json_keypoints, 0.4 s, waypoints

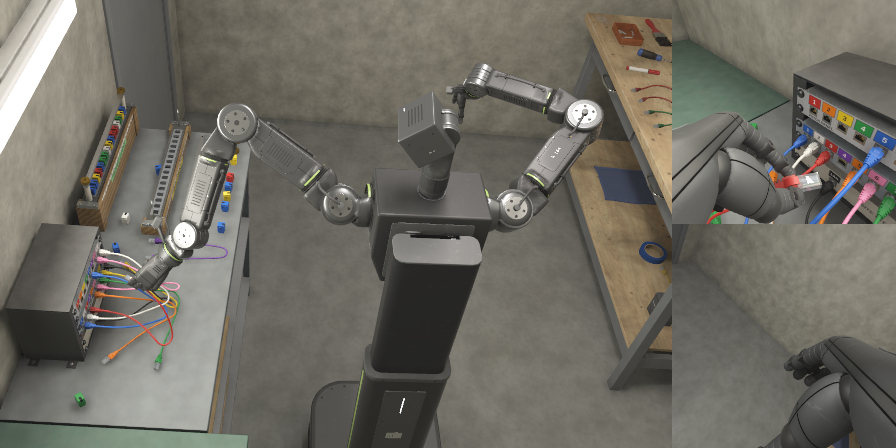R 545 -159 353, 0 0 -100, 100 0 0, 81, tips 13 -10 103, 18 89 104, 3 90 105, -11 90 102, -24 88 86. L -14 710 191, 30 54 -79, 91 -42 6, 2, tips 12 -29 104, 14 -49 106, 6 -38 53, -9 -36 47, -18 -35 43. Base. Camera -1159 343 1588, 70 -7 -71, -2 -100 8
{"right": {"points": [545.3, -159.2, 473.4, 494.7, -159.2, 353.5, 595.3, -159.4, 353.3], "thumb": [12.5, -10.3, 103.3], "index": [17.8, 89.0, 104.3], "middle": [3.3, 89.6, 105.3], "ring": [-10.6, 89.9, 102.2], "little": [-23.7, 87.8, 85.8]}, "left": {"points": [-49.8, 644.7, 285.4, -4.2, 705.3, 191.8, -24.0, 714.4, 190.5], "thumb": [12.0, -29.2, 104.3], "index": [14.4, -49.3, 105.7], "middle": [5.6, -38.0, 52.8], "ring": [-8.9, -36.3, 47.2], "little": [-18.5, -35.1, 42.7]}, "base": [0.0, 0.0, 0.000]}

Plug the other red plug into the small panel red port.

{"right": {"points": [545.1, -158.9, 473.5, 494.6, -159.1, 353.6, 595.2, -159.2, 353.4]}, "left": {"points": [-80.3, 697.7, 266.4, -59.5, 770.9, 173.1, -79.9, 772.5, 172.1], "thumb": [17.0, -51.2, 95.3], "index": [17.1, -27.3, 95.5], "middle": [5.6, -38.0, 52.7], "ring": [-9.0, -36.5, 47.0], "little": [-18.2, -35.1, 42.7]}, "base": [0.1, -0.1, 0.000]}
